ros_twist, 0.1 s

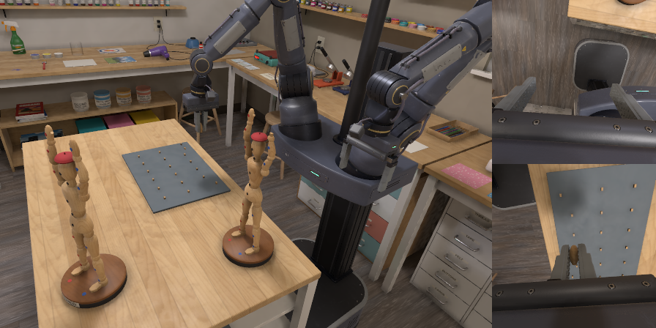R 408 -278 206, 0 0 -100, 100 -8 0, 12. L 240 255 265, 0 0 -100, 0 -100 0, 110. Base. Camera 919 642 707, -53 -67 -52, -81 58 7

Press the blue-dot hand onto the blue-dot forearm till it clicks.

right_twist: {linear: {x: -0.066, y: 0.184, z: 0.138}, angular: {x: 0.00, y: 0.00, z: 0.00}}
right_gripper: {position: 0.000}
left_twist: {linear: {x: 0.000, y: 0.000, z: 0.000}, angular: {x: 0.00, y: 0.00, z: 0.00}}
left_gripper: {position: 0.110}
cmd_vel: {linear: {x: 0.000, y: 0.000}, angular: {z: 0.00}}
